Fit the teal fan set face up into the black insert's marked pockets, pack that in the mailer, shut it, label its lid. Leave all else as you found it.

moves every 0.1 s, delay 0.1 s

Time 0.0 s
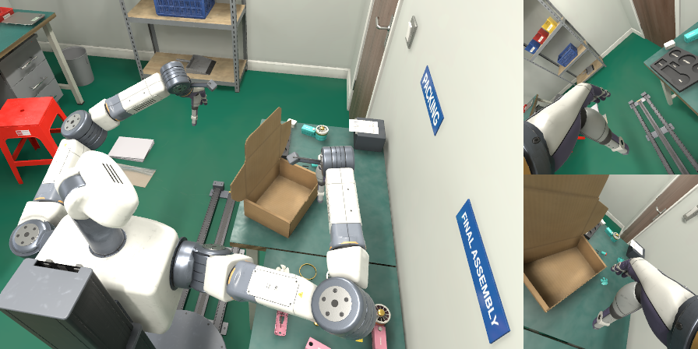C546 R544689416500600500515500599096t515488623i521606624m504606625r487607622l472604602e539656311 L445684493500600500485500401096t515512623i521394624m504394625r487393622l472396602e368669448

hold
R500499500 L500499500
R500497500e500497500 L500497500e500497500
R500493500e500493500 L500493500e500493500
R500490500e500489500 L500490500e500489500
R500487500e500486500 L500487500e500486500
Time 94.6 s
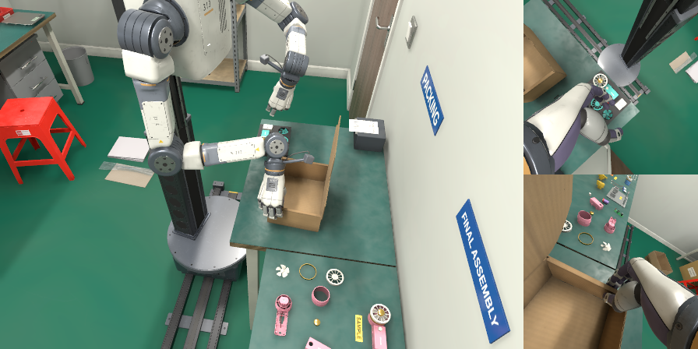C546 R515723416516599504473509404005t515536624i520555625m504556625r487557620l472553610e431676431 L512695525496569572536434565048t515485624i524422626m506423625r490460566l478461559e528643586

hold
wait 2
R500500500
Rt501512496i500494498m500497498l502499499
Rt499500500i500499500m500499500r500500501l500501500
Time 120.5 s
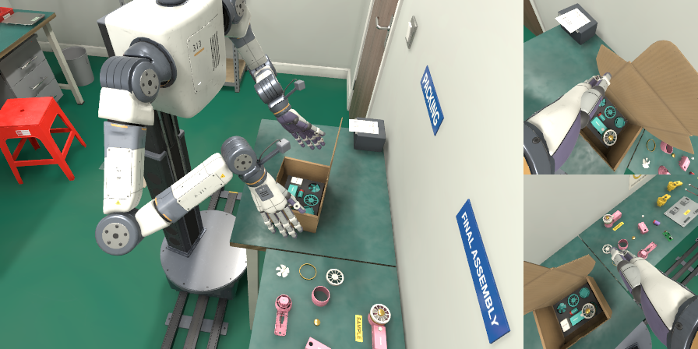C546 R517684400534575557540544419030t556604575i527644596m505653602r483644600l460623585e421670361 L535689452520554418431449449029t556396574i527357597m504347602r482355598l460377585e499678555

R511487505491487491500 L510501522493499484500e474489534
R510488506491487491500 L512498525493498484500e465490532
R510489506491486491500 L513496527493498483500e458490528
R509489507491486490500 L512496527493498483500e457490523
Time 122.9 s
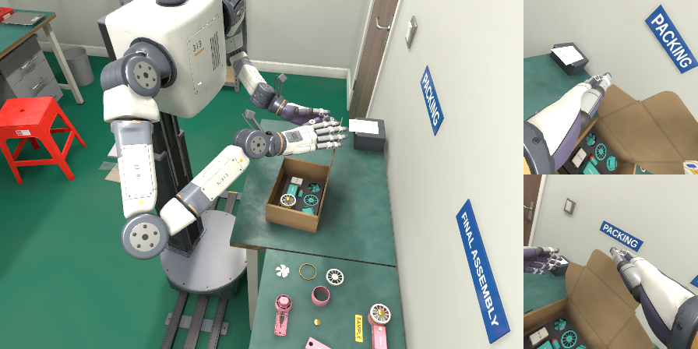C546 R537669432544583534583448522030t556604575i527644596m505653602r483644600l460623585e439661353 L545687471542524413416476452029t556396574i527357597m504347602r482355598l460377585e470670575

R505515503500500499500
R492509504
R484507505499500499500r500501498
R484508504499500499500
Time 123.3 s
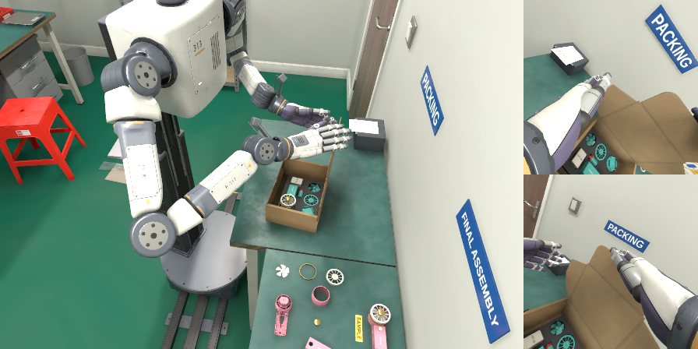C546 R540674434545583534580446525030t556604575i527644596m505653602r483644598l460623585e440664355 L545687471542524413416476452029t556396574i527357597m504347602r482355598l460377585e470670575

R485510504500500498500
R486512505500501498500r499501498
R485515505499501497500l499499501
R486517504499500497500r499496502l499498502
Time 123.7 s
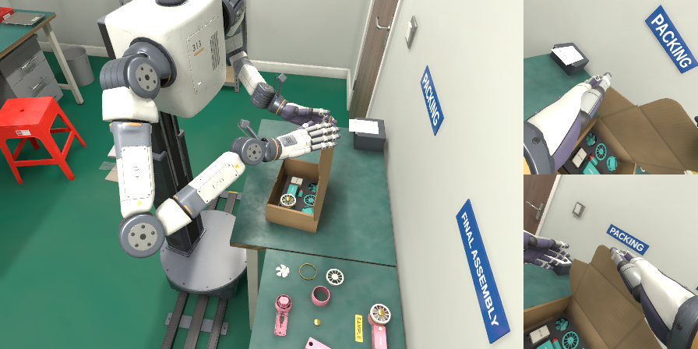C546 R533676436550581532577442526030t556604575i527644596m505653602r483645598l461624584e432667357 L545687471542524413416476452029t556396574i527357597m504347602r482355598l460377585e470670575

R486520504499500496500r499500498
R488522504499500497500r499498500
R489524503500500498500r500502497l499496505
R490527502501500500500r500501500l499495507
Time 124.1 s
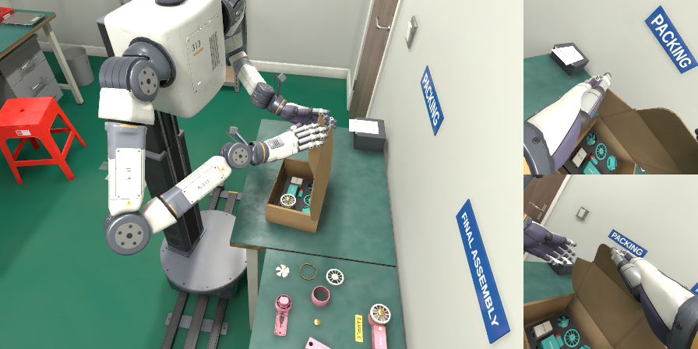C546 R527680438558576529571436528030t556604575i527644596m505653602r482644597l460626581e422671362 L544687471542524413415476452029t556396574i527357597m504347602r482355598l460377585e470670575

R492530502502500502500
R494528502r500500502
R493526501r500500501
R491524500l500498502
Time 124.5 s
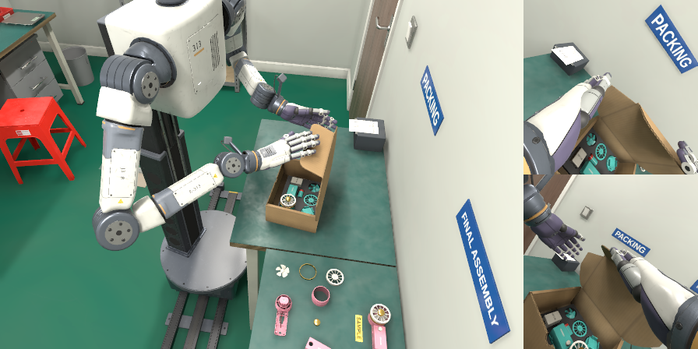C546 R523689439559575528570434529030t556604575i527644596m505653602r482645597l459622586e413673367 L545687471542524413416476452029t556396574i527357597m504347602r482355598l460377585e470670575

R491524497502500504500r500501498l501500500
R492523494502501505500
R496521494502501506500r500502498l499498502
R499515496502501505500r500501499
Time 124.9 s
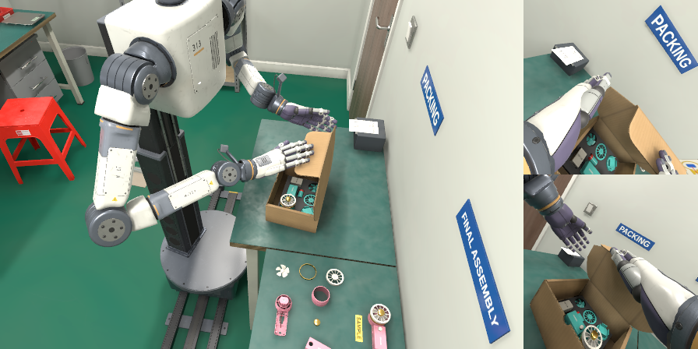C546 R520698439557577530572436528030t556604575i527644596m505653602r483645598l462624584e408674370 L544687471542524413416476452029t556396574i527357597m504347602r482355598l460377585e470670575

R500505497502501502500r499500499l497497503
R500494499501501499500l497496504
R504484502500500497500
R510478504499500497500r499501498l498496504
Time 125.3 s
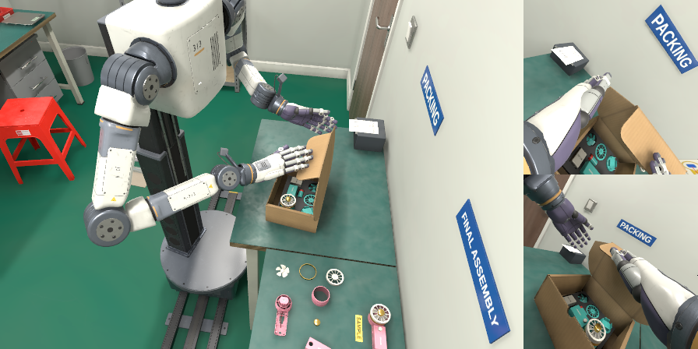C546 R519700438556577530572437527030t556604575i527644596m505653602r483644599l460623585e407674370 L545687471542524413416476452029t556396574i527357597m504347602r482355598l460377585e470670575

R513474502499500498500r500503496l499497503
R513474499500500498500e519496488
R508483498r500503496l501499501
Rl501501499
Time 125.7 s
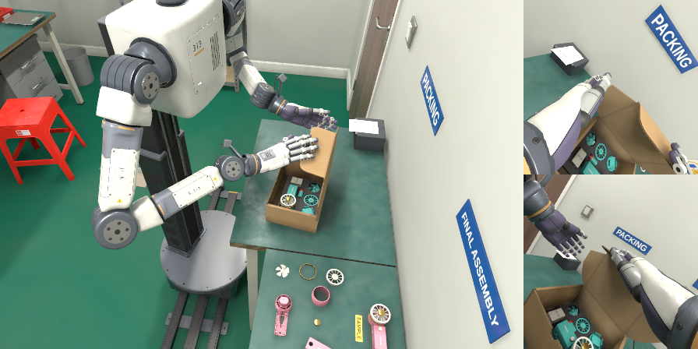C546 R524690439559575529570434528030t556604575i527644596m505653602r483643600l458620588e413673367 L545687471542524413416476452029t556396574i527357597m504347602r482355598l460377585e470670575

Rl501501499
R500500500l501501499
Rl501502498
R502498499
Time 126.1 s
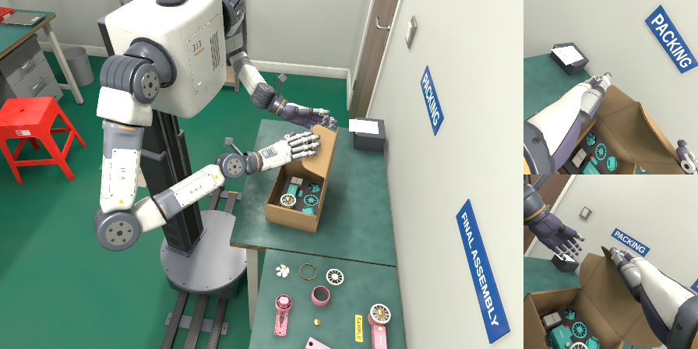C546 R525688439560575529569434528030t556604575i527644596m505653602r483643600l459621587e414673366 L545687471542524413416476452029t556396574i527357597m504347602r482355598l460377585e470670575

R509489497r500502497
R516481494500501499500
R515482490504503500500r500500499
R509489486509505501500r500500499
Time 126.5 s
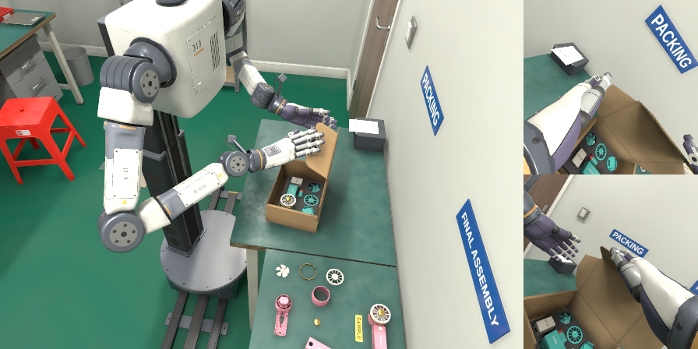C546 R528684437560574529569433528030t556604575i527644596m505653602r483642601l460622585e419672364 L545687471542524413416476452029t556396574i527357597m504347602r482355598l460377585e470670575

R502496484513507502500r500500499
R497501483515509503500r499504495
R495503483516509503500
R496503483516509503500
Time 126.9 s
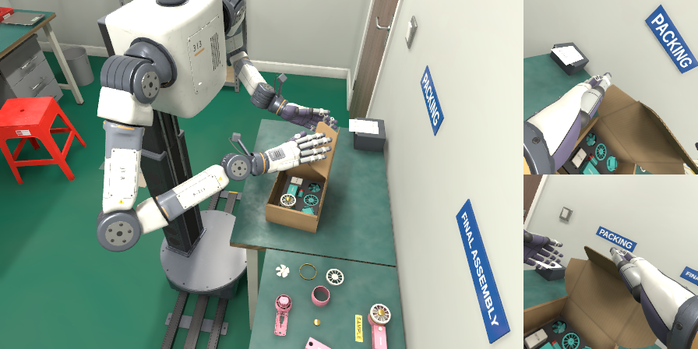C546 R530681431561571536573432510030t556604575i527644596m505653602r483640604l460622585e414673366 L545687471542524413416476452029t556396574i527357597m504347602r482355598l460377585e470670575

R497503483516509503500r500504495
R496503483516509503500
R496504484516509504500
R496504485516509504500
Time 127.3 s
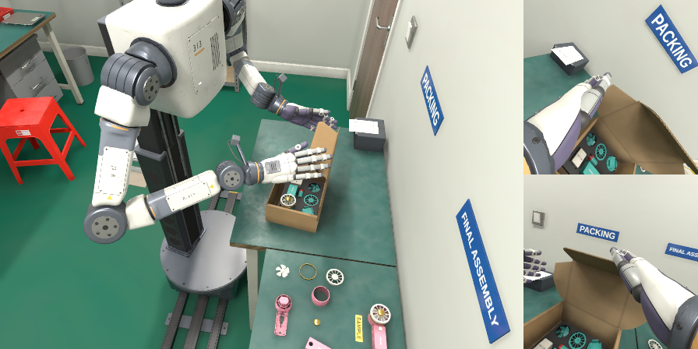C546 R528682424563564544576437484030t556604575i527644596m505653602r483642602l460622585e405675374 L545687471542524413416476452029t556396574i527357597m504347602r482355598l460377585e470670575

R497504486516509504500
R497504487516509503500
R498503488516509503500
R498503490516509503500
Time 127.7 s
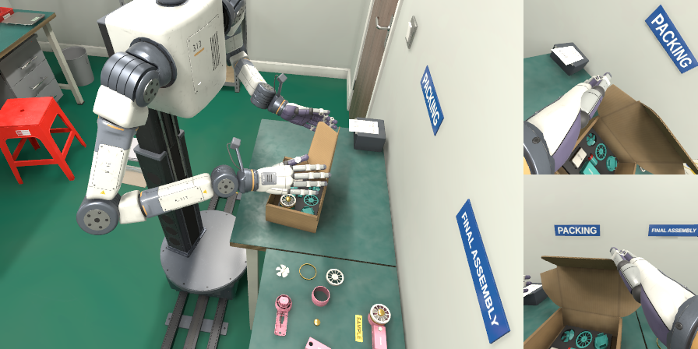C546 R527683419565557550576448460030t556604575i527644596m505653602r483642602l460622585e398677382 L545687471542524413416476452029t556396574i527357597m504347602r482355598l460377585e470670575

R498503491515508504500
R498503492515508504500
R498503492516509503500
R499503493516509503500
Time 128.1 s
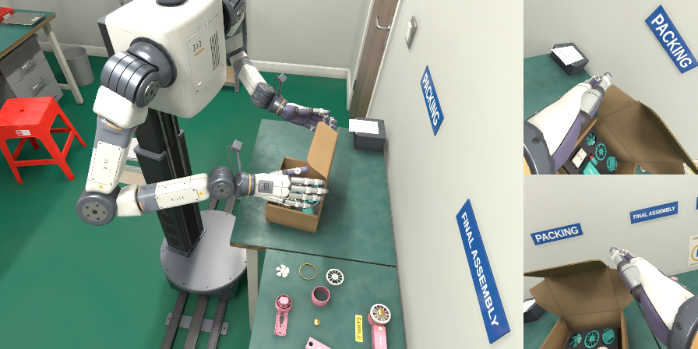C546 R526684415569549554572463441030t556604575i527644596m505653602r483642602l460622585e395679390 L545687471542524413416476452029t556396574i527357597m504347602r482355598l460377585e470670575

R499504495516509504500
R499503496516509504500
R500503497516509503500e499504526
R500503498516509503500
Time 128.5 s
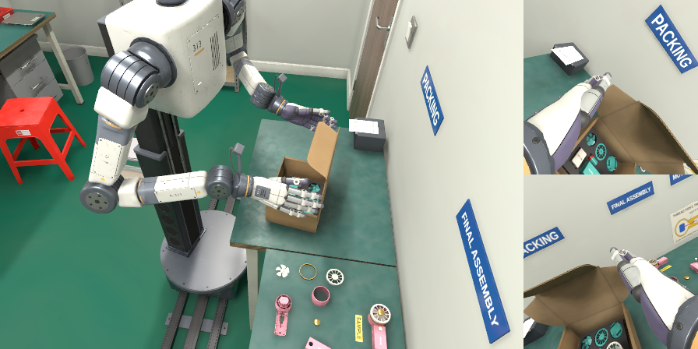C546 R526685412574539555565483426030t556604575i527644596m505653602r483642602l460622585e393682402 L545687471542524413416476452029t556396574i527357597m504347602r482355598l460377585e470670575

R500504497516509504500
R500503498516508504500
R500503498516508504500
R500503498515509503500
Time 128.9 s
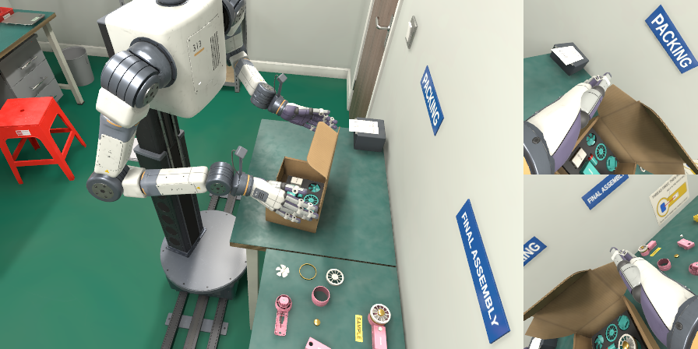C546 R526686411579531554555505417030t556604575i527644596m505653602r483642602l460622585e393683413 L545687471542524413416476452029t556396574i527357597m504347602r482355598l460377585e470670575

R500503498513507503500
R500502499509505502500e503501511
R500501500505503501500
R500500500
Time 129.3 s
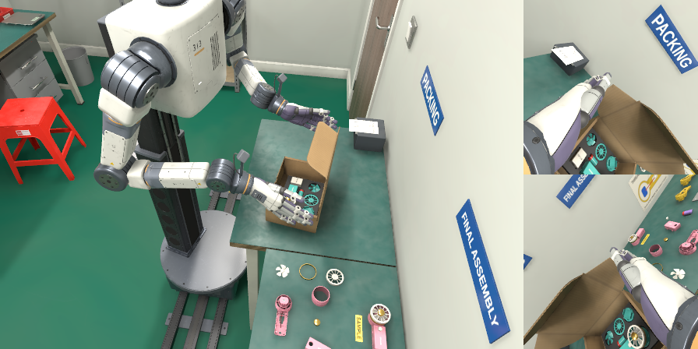C546 R527687410583524551546523414030t556604575i527644596m505653602r483642602l460622585e395684422 L545687471542524413416476452029t556396574i527357597m504347602r482355598l460377585e470670575

hold
hold
R508500498e508504491 L508500497e500505494
R518500496e516507482 L517500494e500510487
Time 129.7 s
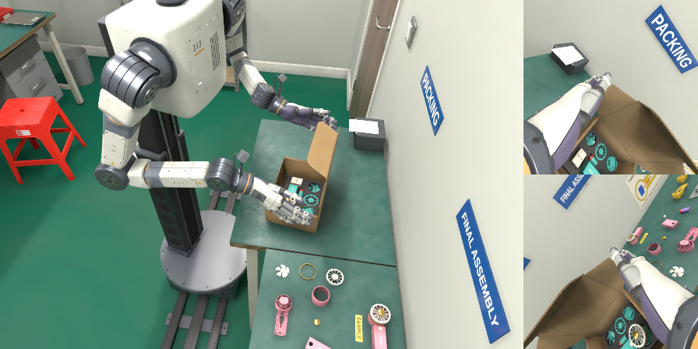C546 R527687410583524550545525414030t556604575i527644596m505653602r483642602l460622585e395684423 L545687471542524413416476452029t556396574i527357597m504347602r482355598l460377585e470670575

R529500492e527510474 L527500489e504515480
R536501490e534511469 L534500487e515516478
R538500490e537509467 L537500486e525513480
R535500492e534505468 L534500487500500500500e528508484
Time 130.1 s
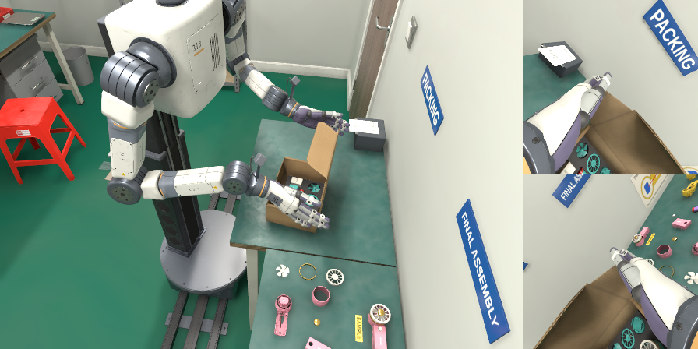C546 R539687407583524550545525414030t556604575i527644596m505653602r483642602l460622585e405688413 L557687466542524413415476453029t556396574i527357597m504347602r482355598l460377585e473676568

R525499495e525502477 L524500490
R514500498e515500487 L512500493
R503500502e504500494 L501499496
R497500505e498499497 L494499498
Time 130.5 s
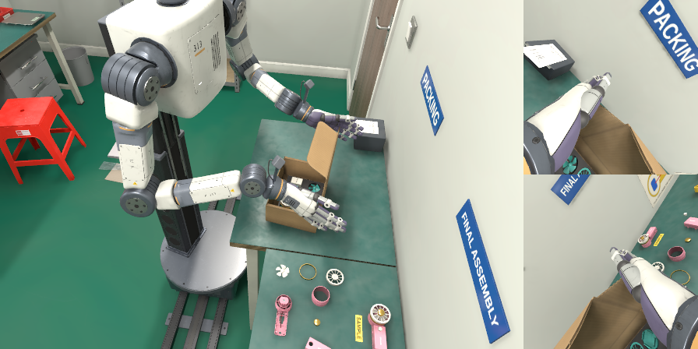C546 R549687406583524550545525414030t556604575i527644596m505653602r483642602l460622585e416689403 L566687462542524412415475453029t556396574i527357597m504347602r482355598l460377585e482678563

R494500507 L492500499
R494500507 L491500498
R493500506 L491500499
R492499506 L490500500
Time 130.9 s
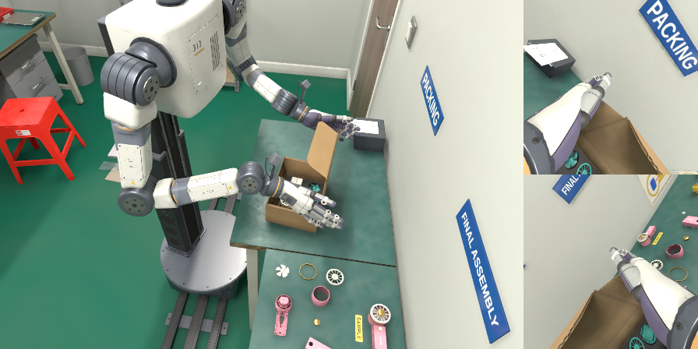C546 R546687408583524550545525414030t556604575i527644596m505653602r483642602l460622585e415689403 L562687461542524413415475453029t556396574i527357597m504347602r482355598l460377585e480679562

R490500506 L488500501
R489500508r499503495 L487500500
R488500509r499503495 L486500500
R488500511r499503495 L483501499
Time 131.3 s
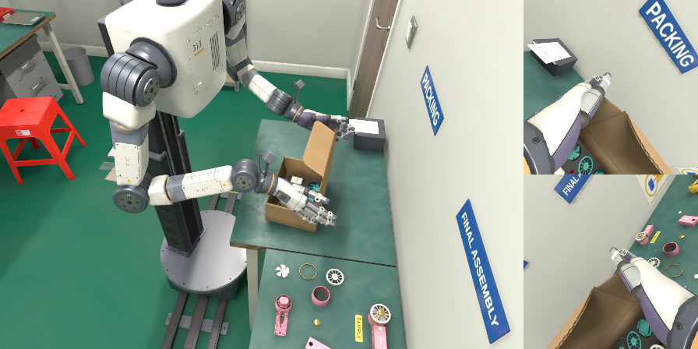C546 R542687411583524550545525414030t556604575i527644596m505653602r483643600l460622585e411688406 L558687461542524413415476452029t556396574i527357597m504347602r482355598l460377585e476679562

R487500513r500503495e487497504 L482500497e488500500
R487500516r500502496e487497501 L480499494
R489500520r500497501e489498506 L480499490
R491499522r499499498e492499510 L480499487m500501501
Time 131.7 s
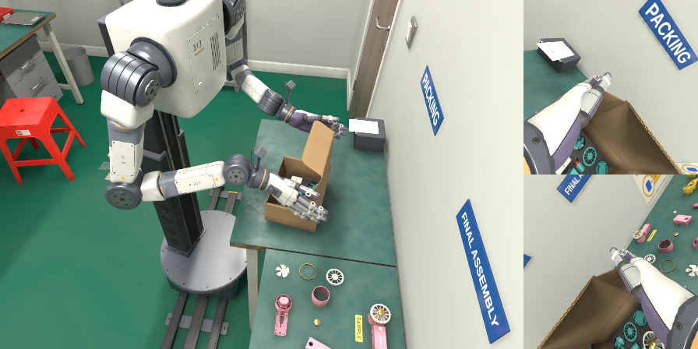C546 R537687415583524550545524414030t556604575i527644596m505653602r482646596l460623585e405687408 L550687461543525413416476452030t556396574i527357597m504346601r482354596l459376583e470679562

R494500523r500498499e495499511 L482499485499500500500i499500500l502502503
R497500522501501500500r500501498e498500512 L485500483499499500500l502503503
R501501522501503500500r500501500e502501514 L488500481499497500500r501501501
R504501521501504500500i500499501r500502500e505502514 L491501481499497500500r501501501
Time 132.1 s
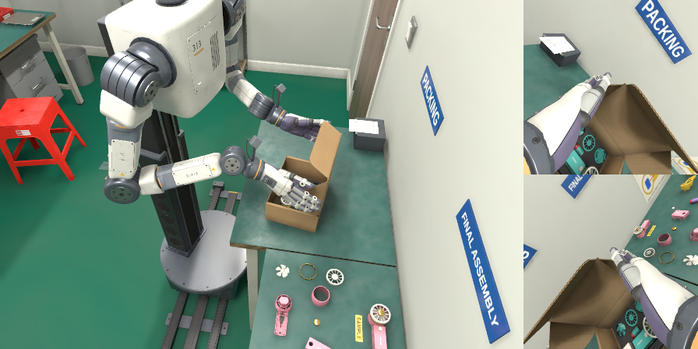C546 R534687424584524549543524413030t556604575i527644596m505653602r482645595l460624584e402687413 L543687455544524413416476451029t556396574i527356597m504347602r482355597l460376584e465682557

R506501520500503500500m499500500r500500502l500499502e507502513 L494501481499497500500l501503503
R507501518500503499500e509502510 L496500481500497500500l501502503
R507501514501503499500l500498502e509502507 L498500484500497500500r500499499
R507500509l501497503e508502503 L500500488499498500500
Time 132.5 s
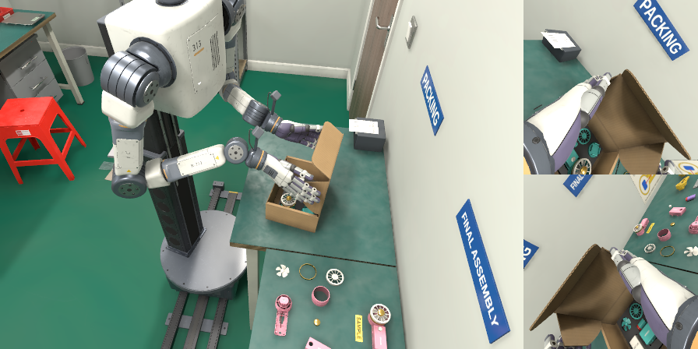C546 R536687432587524544538524411030t556604575i527643597m504653602r482645597l460624584e405687418 L541687448548524416419476446029t556396574i527356597m504347602r483356598l461377585e460686547

R504500500e506502493 L504500498l500502503
R501500490500500500500m501500500l500499501e503501481 L507500508
R499500480e501500469 L510500518l499502502
R497500472e498497464 L513500525l499500500
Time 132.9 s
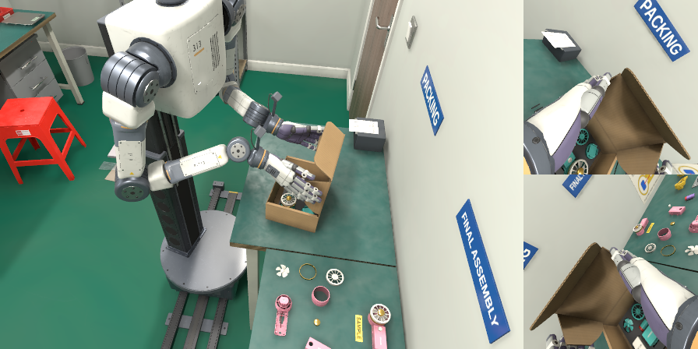C546 R537687430587524543537524411030t556604575i527643597m504653602r482645597l460622586e407688416 L542687448550524416420476445029t556396574i527356597m504347602r483355597l461378587e460686544

R494498465499498500500e494494459 L515499531501502500500l499500499
R493496463498496499500e491489453 L515497534501504499500
R495497469496491499500l500501499e494485444 L513497530503509496500
R499497476493486498500 L512497522505514494500l500499499
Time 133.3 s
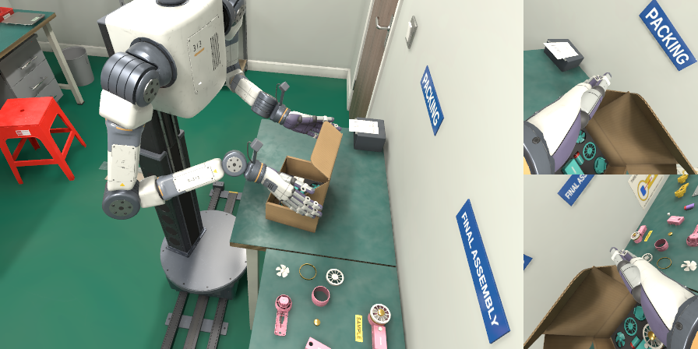C546 R535686416585524546541523412030t556604575i527643597m505653602r482645597l460622586e405686399 L548686461546524415417477449029t556396574i527356597m504347602r483355597l460379587e465682558

R502498481492483498500 L512498514506516494500l500499499
R503498484492483498500 L512498511506516494500l500499499
R503498486491483498500 L510499509506517494500
R503498488491484498500 L509498508506517494500
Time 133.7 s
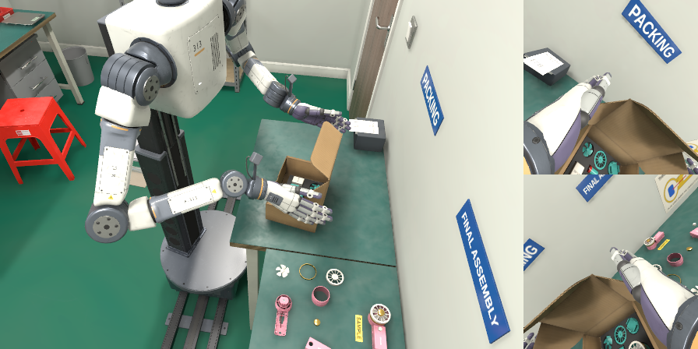C546 R535686409573528562562511422030t556604575i527643597m505653602r482645597l460623585e406676374 L552685467528528408406489468029t556396574i527356597m504347602r483355597l460377585e477670575

R503498488492484498500 L509498508505517494500
R503499489492483498500 L509499507505516494500
R504498489492483498500 L510499506506516494500
R505498490492483499500 L510498506506517493500
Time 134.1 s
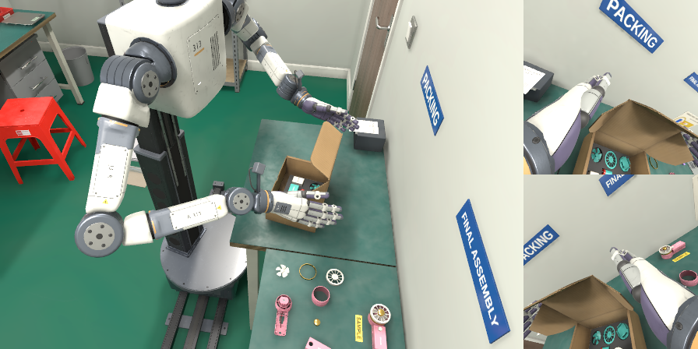C546 R536685405557534574579500439030t556604575i527643597m505653602r482645597l460623585e412663355 L555685470508534406400499491029t556396574i527356597m504347602r483355597l460377585e489658585

R505498491492484499500 L509498506506517493500
R504498490491483498500 L509498506506517494500
R504498491491483498500 L509498505506516494500
R505498490492484498500 L509498505506516494500
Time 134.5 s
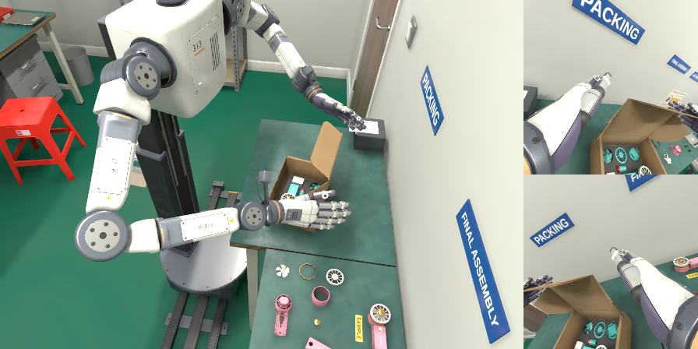C546 R537685402539543582591492460030t556604575i527643597m505653602r482645597l460623585e422647342 L558684473488543410402508517029t556396574i527356597m504347602r483355597l460377585e501646589

R505498491492484498500 L509498505506517494500
R504498491491483498500 L509498505506517494500
R504497491491483498500 L509498505505516494500e518485496
R504498492491483499500 L508498505505516494500e514491495
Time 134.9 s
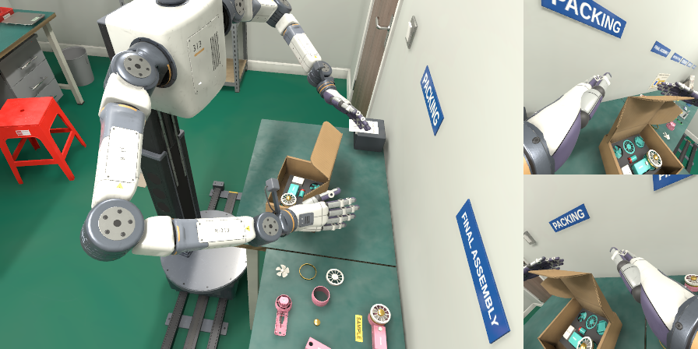C546 R538684398521552583598485485030t556604575i527643597m505653602r482645597l460623585e434631335 L561684475472552419410514541029t556396574i527356597m504347602r483355597l460377585e511636589

R505498493492483499500 L507499504506517494500e514494493
R505498492491483498500e523489501 L508498504506517493500
R505498492491483498500 L509498504506516493500
R504498493492484498500 L508498503506516494500
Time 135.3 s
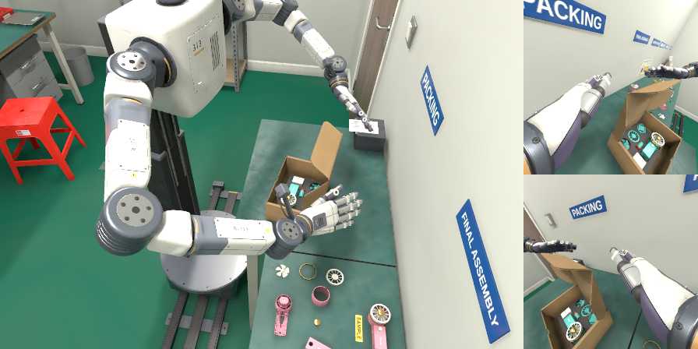C546 R539684394502561579598482511030t556604575i527643597m505653602r482645597l460623585e444623335 L564684477459561432424518562029t556396574i527356597m504347602r483355597l460377585e517633586

R504498493492483498500 L508498503506517494500
R504499493492484499500 L507499504506516494500
R503499495495490499500 L505499503
L502499501501503499500
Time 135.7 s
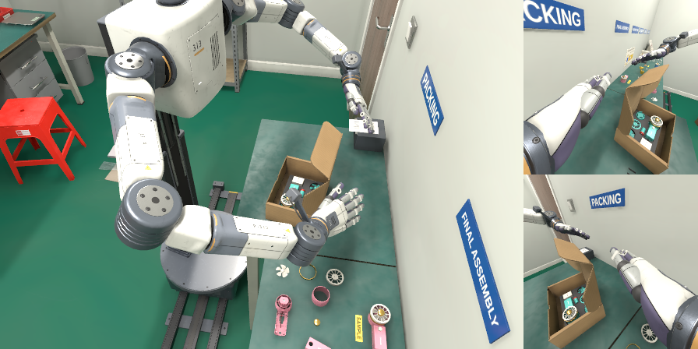C546 R541684391487570570592483535030t556604575i527643597m505653602r482645597l460623585e453620336 L567683479451570448441517579029t556396574i527356597m504347602r483355597l460377585e523633581

hold
hold
hold
R501500500
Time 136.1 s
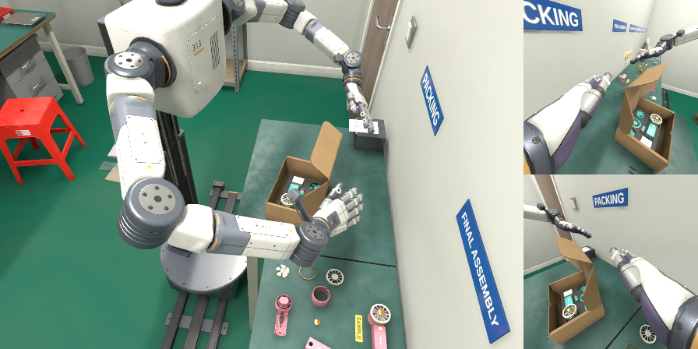C546 R540684391486570570592482536030t556604575i527643597m505653602r482645597l460623585e454620336 L567683479450570449442517580029t556396574i527356597m504347602r483355597l460377585e524634581

R502500501
hold
hold
hold
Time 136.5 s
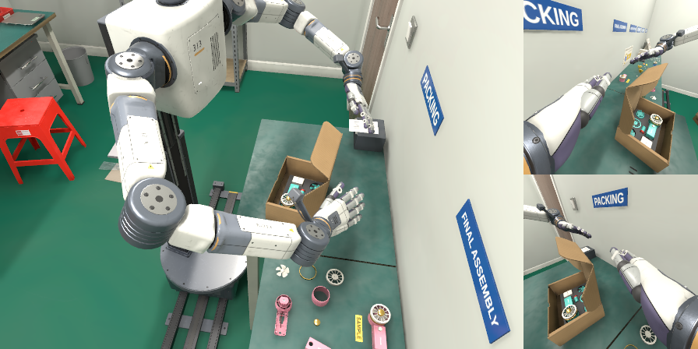C546 R541684391486570570592483536030t556604575i527643597m505653602r482645597l460623585e454620336 L567683479450570449442517580029t556396574i527356597m504347602r483355597l460377585e524634581

R502499497496494499500 L503500501502507497500
R503499494493487499500 L506499503505513495500
R505498494493486499500 L507498503505513495500
R503500496495490499500 L505499502503510496500
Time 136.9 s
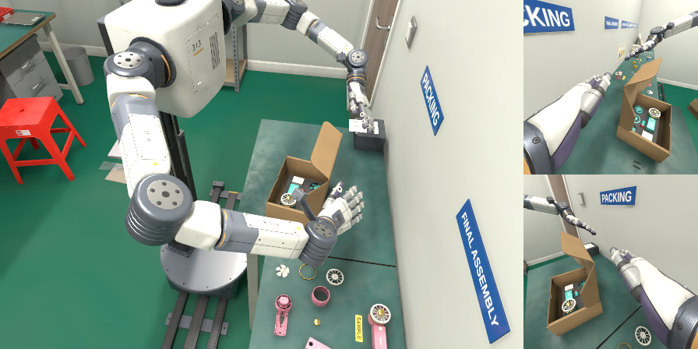C546 R541683389479575563587484547030t556604575i527643597m505653602r482645597l460623585e457619337 L568683481448574458453516587029t556396574i527356597m504347602r483355597l460377585e526634578

R501500498498495499500 L502500501502506498500
hold
hold
hold
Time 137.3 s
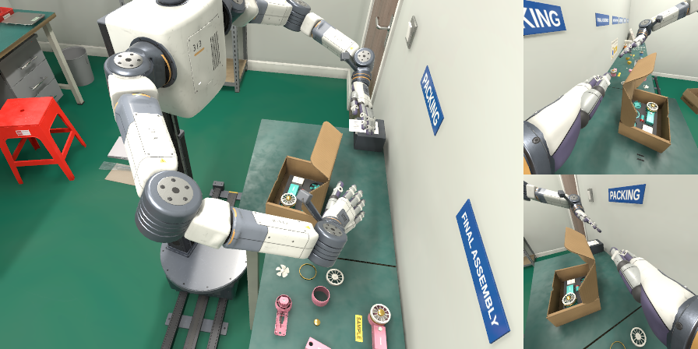C546 R542683388476577560583484553030t556604575i527643597m505653602r482645597l460623585e461618339 L569683481447577463459515590029t556396574i527356597m504347602r483355597l460377585e529634576

hold
hold
R499500500
hold
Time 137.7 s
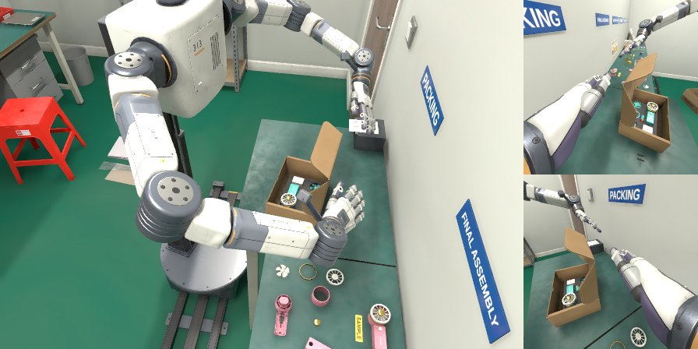C546 R542683388476576560583484553030t556604575i527643597m505653602r482645597l460623585e461618339 L569683481447577463459515590029t556396574i527356597m504347602r483355597l460377585e529634576

hold
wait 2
Lt503502501i500502502
Lt519519512i498510511m500506507r500503503
Lt521548530i496522520m500518515r502511511l502503504
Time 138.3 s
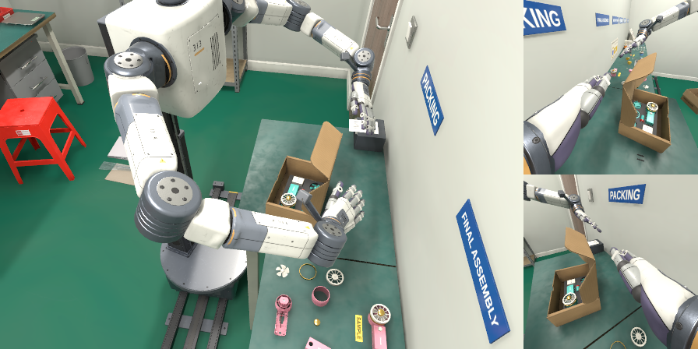C546 R542683388476576560583484553030t556604575i527643597m505653602r482645597l460623585e461618339 L569683481447577463459515590030t556396574i527357597m504347602r483355597l460377585e529634576

Lt500576544i495531523m500532519r503524518l506508510
Lt457590540i497523515m500535516r504530519l510516515
Lt442571521i498518509m500525509r503521512l510515513
Lt458542505m500516503r502516507
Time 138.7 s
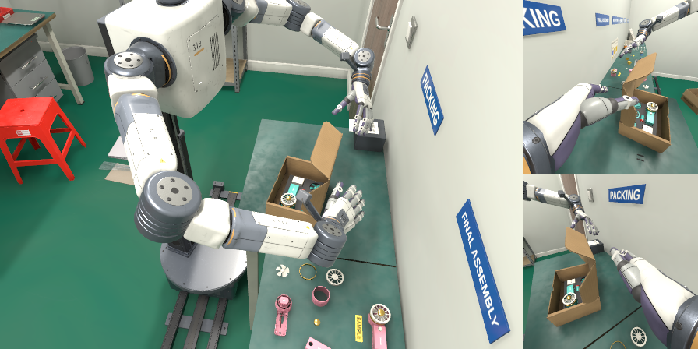C546 R541683388476576560583484553030t556604575i527643597m505653602r482645597l460623585e461618339 L569683481447577463459515590071t563468619i522386621m504378622r486377615l466385594e529634576

Lt482520497
Lt491508497
Rt503498500i500499501 Lt494503499
Rt519481511i498491510m499494506r500498502
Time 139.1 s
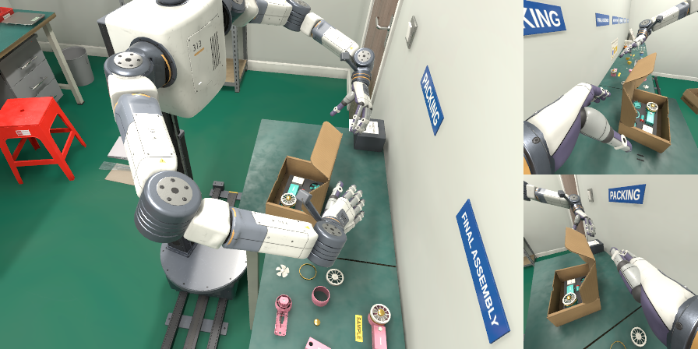C546 R541683388476576560583484553030t556604575i527643597m505653602r482645597l460623585e461618339 L569683481447577463459515590096t520512623i521394624m504394625r488393622l472398604e529634576

Rt521453530i496482517m499481515r502489510l502497504 Lt498500500
Rt500424544i495473521m499467520r503481516l505493508
Rt456410540i496474517m500466516r504475517l509487513
Rt442428522i498480511m500475509r504473514l509485513
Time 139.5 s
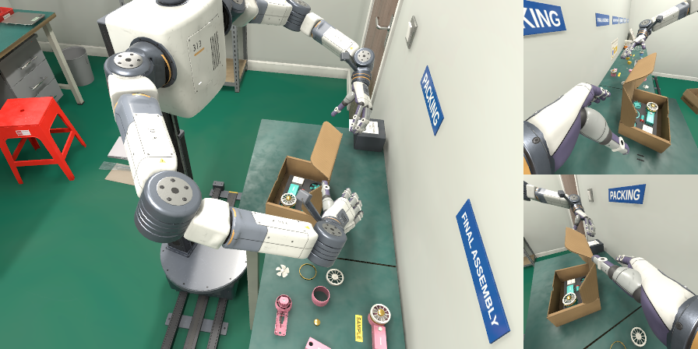C546 R541683388476576560583484553053t576562602i523626613m504635617r484635607l462620589e461618339 L569683481447577463459515590096t515512623i521394624m504394625r488393622l473399604e529634576

Rt458458505m500484503r502482508l506490508
Rt482480497m500492501r501489504l503494505
Rt491492498
R501501504t494504500i500489501m500487500r500486501l502490506 L499501496t500490501i500511501m500512500r500512500l499505503
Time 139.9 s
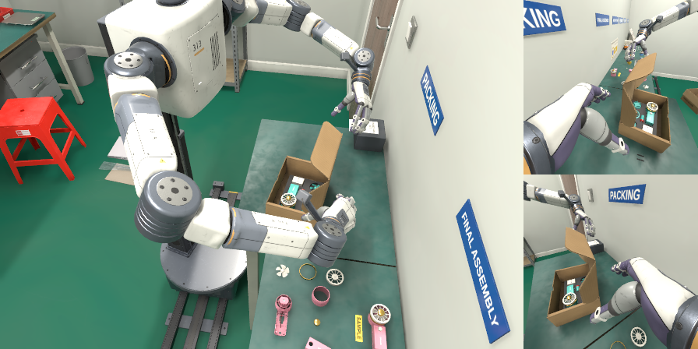C546 R541683388476576560583484553096t521491624i521605624m504607625r487609621l471606601e461618339 L569683481447577463459515590096t515512623i521394624m504394625r488393622l473399604e529634576

R502502511t495507501i500492501m500498500r500493501l501495503 L497502489
R503504520500501500500t499513503i500493501m500496500r500492500l501494503 L495503481500501500500i500506500m500506500
R505505527500502500500t499505500i500499499m500496499r500496500l500497501 L494505473500502500500t500497501m500501501
R506506530499502500500t500503500i500498500m500496500 L492506469500503500500t500498500i500501500m500501500
